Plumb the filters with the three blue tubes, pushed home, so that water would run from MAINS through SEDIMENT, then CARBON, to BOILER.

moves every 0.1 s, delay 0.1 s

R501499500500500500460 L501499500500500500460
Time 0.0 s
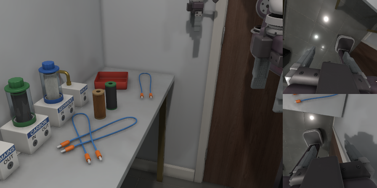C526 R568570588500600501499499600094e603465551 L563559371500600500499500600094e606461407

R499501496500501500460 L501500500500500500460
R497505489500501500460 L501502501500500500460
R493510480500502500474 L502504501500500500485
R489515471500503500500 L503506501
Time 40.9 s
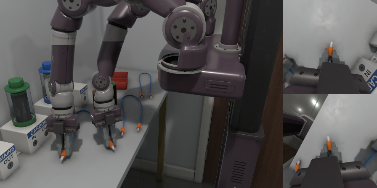C526 R471639442509598481411500455014e496524471 L436639428498598479400500508014e459518436

R512446510501516496500 L497447498500510499500
R517442517500525494500 L493443495500516498500
R521449525499533494500 L488449492500522498500
R520460530499538495500 L485459491500526497500
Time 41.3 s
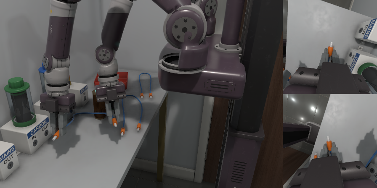C526 R477617446509597478402505481014e500504476 L434617426495598480403501526014e463499434

R513470531499540496500 L487466492500529497500
R504474530499540496500 L492470494499530498500
R492475527499540496500 L501470498499532500500
R482474523499541497500 L510469502500534501500
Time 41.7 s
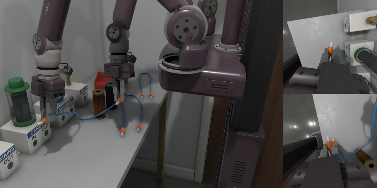C526 R480604459500596473408511537014e507488487 L429604423491598483422504563014e467488430

R476473520500541497500 L516469504500534501500
R474473518500540498500 L517470504500533501500
R476474515502537500500 L516473504501531500500
R481476512503535501500 L514476504501528500500
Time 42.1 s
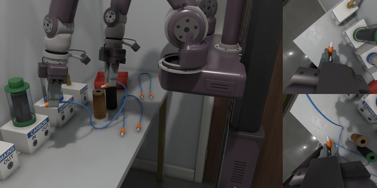C526 R470593467488596475443514581014e509479493 L435591425482598490461502592014e478475428

R486478508504531501500 L512479503500524500500
R489481505505526500500 L510483503500520500500
R491482503506523500500 L509485503500518500500
R491481504506524500500 L509485503500517500500
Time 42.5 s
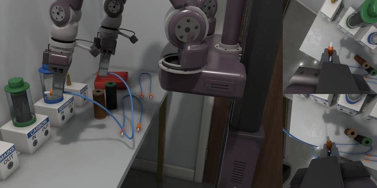C526 R464585470480597488481508598014e511472493 L439583426479598497494501600014e485467426

R490478504506527500500 L511482504501520500500
R490477505506529500500 L512481504501521500500
R492482505504524500500 L511484503500518500500
R495488505502517500500 L508489502500513500500
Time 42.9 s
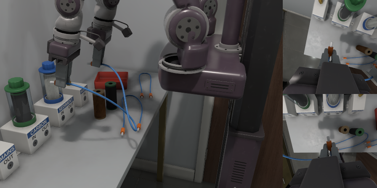C526 R460576471479598504519500598014e514469491 L443576427479598504521500598014e493462424

R498494503500509500500 L504494502500507499500
hold
R501499501500500500500
hold
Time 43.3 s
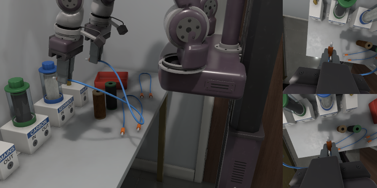C526 R459574472480598507530500595014e514469491 L444574427480598506530500595014e496461424

hold
hold
hold
L502499501
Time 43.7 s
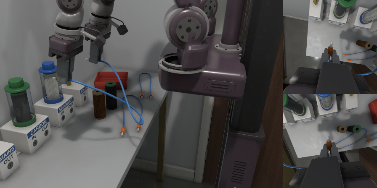C526 R459574472480598507530500595014e514469491 L444574427480598506530500595014e496461424

hold
L502499501
hold
hold
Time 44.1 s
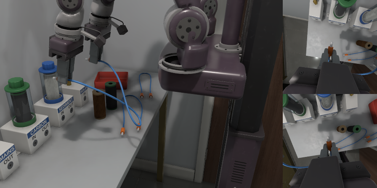C526 R459574472480598507530500595014e514469491 L444574428480598506530500595014e496461424

hold
hold
hold
hold
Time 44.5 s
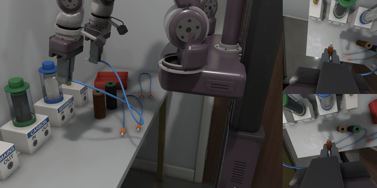C526 R459574472480598507530500595014e514469491 L444574428480598506530500595014e496461424

hold
hold
R498503503 L497503498
R494508506 L490508494
R488515510 L482515488
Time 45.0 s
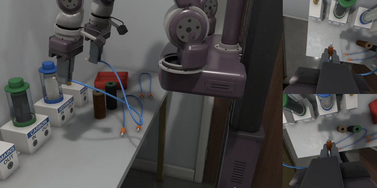C526 R458574473480598507530500595014e514470491 L444575427480598506530500595014e495461424

R483520513 L475520484500500501500
R479527515500499501500 L469527480
R478532515 L467532479500499501500
R478537512 L469537480
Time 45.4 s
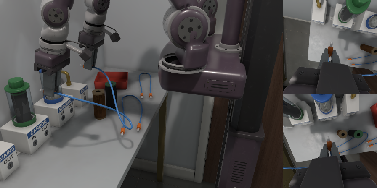C526 R451583477480598507529500596014e506476491 L433583421480598507530499595014e483469420

R480541508 L473540483
R484544503 L478543486
R487545500 L483545489e469539491
R488545496 L486545492e473540492
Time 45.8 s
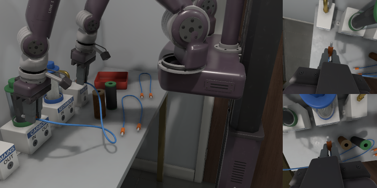C526 R442600481480598507529499596014e494489491 L421601413481598507529499596014e468484414

R490546494 L489545493e476541493
R491546494 L490544494
R491542494 L490542494
R492541494 L491540495
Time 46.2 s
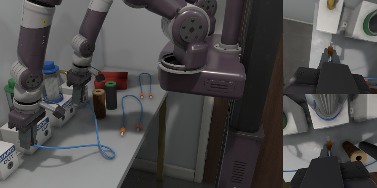C526 R437620479480598507529499596014e486507488 L416620410480598507529499596014e457501411

R493537495 L492536495
R496529497499500501500 L494528495
R499520498499501501500 L497519495499501501500
R500509499 L499509497
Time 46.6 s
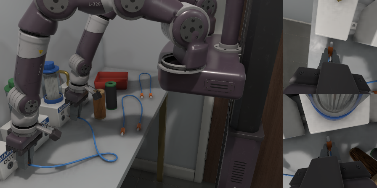C526 R433635477479598507529500596014e483522486 L412636408480598507529499596014e453516409

R501502500 L500502500500501501500
R500498501 L500498501
R500499501 L500498501
R500499501
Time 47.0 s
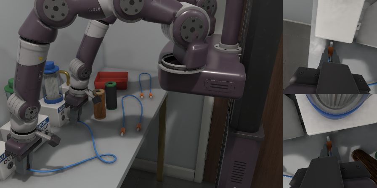C526 R433638477479598506530500595014e482525486 L411638407479598507530500595014e453519409

hold
hold
hold
R500497500 L500498500
R498496500 L499498499499500499500
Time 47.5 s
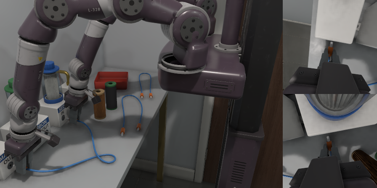C526 R433638477479598506530500595014e482525486 L411638407479598507530500595014e453519409

R496497501 L499498499
R496499502501500499500 L499498500
R496499502 L499498501
R496499502 L498499502
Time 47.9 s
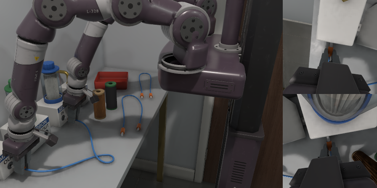C526 R431637477480598507530500595014e482525486 L410638406480598506530500595014e452519409

R496499502 L496499502
R495499502 L495499503
R495499503 L494498503
R493499503 L493499503
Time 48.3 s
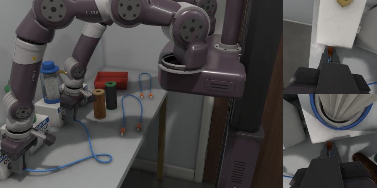C526 R429637477480598507530499595014e482527487 L408638407480598506530500595014e451520409

L495499502
R496500502499500501500
hold
hold
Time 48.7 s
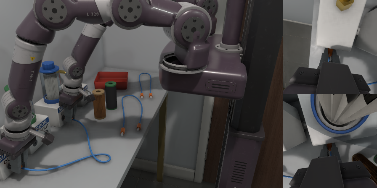C526 R428637478480598507530500595014e481528488 L407638407481598506530500595014e451521410

R494499502 L494499503
R491499503 L490499504
R489500504 L488499504
R486500505 L486499505
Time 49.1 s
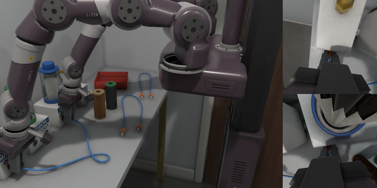C526 R427637478481598507530499595014e481529488 L406638408481598506530500595014e451521410

R484500505 L483499505
R482500505 L481499506
R481500506 L481500506
R483500505 L483499506
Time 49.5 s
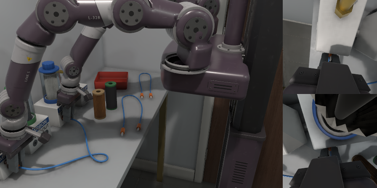C526 R425637478482598506530499595014e481531489 L405638408482598506530500595014e450523411

L482499505
hold
hold
R488500503 L488499504501500504500
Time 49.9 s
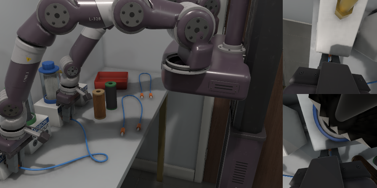C526 R425637479482598506530499596014e480532489 L405638408483598505530500595014e450524411

R494500502 L493499502
R498500501 L498499501
R502500500 L502499500
R503500500 L503499500
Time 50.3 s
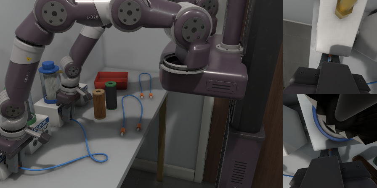C526 R425637479481598506530500595014e481530489 L404638408482598506530500595014e450522411

L503499501
R503500501 L503499501
hold
hold
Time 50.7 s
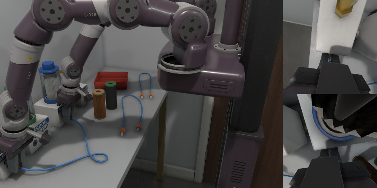C526 R425637478480598506530500595014e481528488 L404638408480598506530500595014e450521410

R502499501500500500522 L503499501500500500522
R501499501 L501499501
L500498501
R501497501500500500504 L501496501500500500504
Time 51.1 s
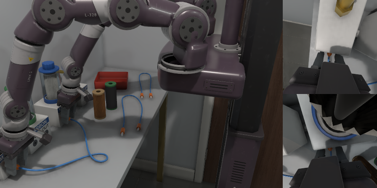C526 R426637478480598506530500595036e481529488 L405638408480598506530500595036e451521410

R503490500 L503490500
R505481499 L505481500
R510469497500498500500 L510472499498497500500
R515463495500494500500 L515468498497493499500
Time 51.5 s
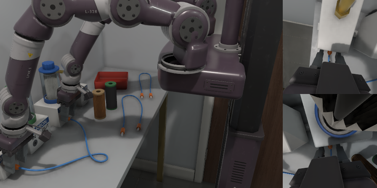C526 R426634478480598506530500595040e481525488 L405634408480598506530500595040e451517410

R521466491500487500500 L518473500495486498500
R525474487500481500500 L520480502494480498500
R527479485500477500500 L520484504494476498500
R533479481500471499500 L520477509496472500500
